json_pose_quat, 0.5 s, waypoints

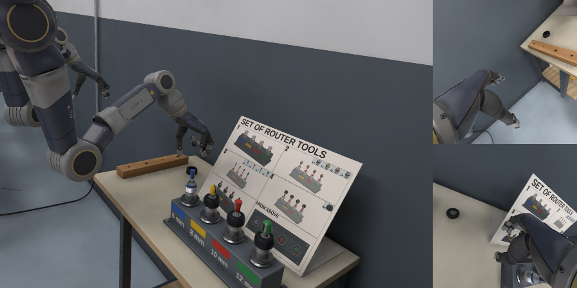R 526 -160 156, -1 -1 -100, 94 -35 -1, 56, tips 14 11 124, 24 82 126, 6 82 126, -10 40 66, -21 39 60. L 383 340 219, 0 0 -100, -98 19 0, 96, tips 15 12 123, 21 -106 124, 4 -106 125, -13 -107 122, -28 -104 102. Base. Camera -28 -929 529, 61 72 -34, 78 -61 11
{"right": {"position": [0.526, -0.160, 0.156], "rotation": [0.001, 0.822, 0.570, -0.007], "gripper": 0.056, "thumb": [0.014, 0.011, 0.124], "index": [0.024, 0.082, 0.126], "middle": [0.006, 0.082, 0.126], "ring": [-0.010, 0.040, 0.066], "little": [-0.021, 0.039, 0.060]}, "left": {"position": [0.383, 0.340, 0.219], "rotation": [0.001, 0.636, -0.772, 0.001], "gripper": 0.096, "thumb": [0.015, 0.012, 0.123], "index": [0.021, -0.106, 0.124], "middle": [0.004, -0.106, 0.125], "ring": [-0.013, -0.107, 0.122], "little": [-0.028, -0.104, 0.102]}, "base": [0.000, 0.000, 0.000]}

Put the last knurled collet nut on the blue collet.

{"right": {"position": [0.610, -0.048, 0.074], "rotation": [-0.001, 0.610, 0.793, 0.000], "thumb": [0.014, 0.012, 0.125], "middle": [0.006, 0.083, 0.126], "little": [-0.021, 0.039, 0.059]}}
